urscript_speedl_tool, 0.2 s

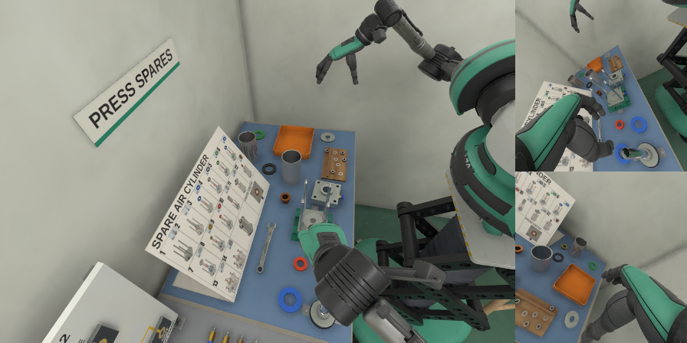R 225 432 778, 0 100 0, -97 0 26, 96, tips 15 -12 123, 21 106 124, 4 106 125, -13 107 122, -28 104 102. L 89 488 192, -1 100 0, -1 0 -100, 47, tips 15 -16 124, 23 -78 125, 6 -79 125, -10 -40 66, -21 -39 60. Base. Camera 729, -7 74 67, 100 10 0

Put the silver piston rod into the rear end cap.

speedl(in_tool([0.000, 0.000, 0.000, 0.00, 0.00, 0.00]), a=5) # right
rq_move(0) # right
set_thumb([0.000, 0.000, 0.000]) # right
set_index([0.000, 0.000, 0.000]) # right
set_middle([0.000, 0.000, 0.000]) # right
set_ring([0.000, 0.000, 0.000]) # right
set_little([0.000, 0.000, 0.000]) # right
speedl(in_tool([0.016, 0.159, 0.059, 0.00, -0.01, 0.82]), a=5) # left
rq_move(122) # left
set_thumb([0.000, 0.000, 0.000]) # left
set_index([0.000, 0.000, 0.000]) # left
set_middle([0.000, 0.000, 0.000]) # left
set_ring([0.000, 0.000, 0.000]) # left
set_little([0.000, 0.000, 0.000]) # left
set_base([0.000, 0.000, 0.00])
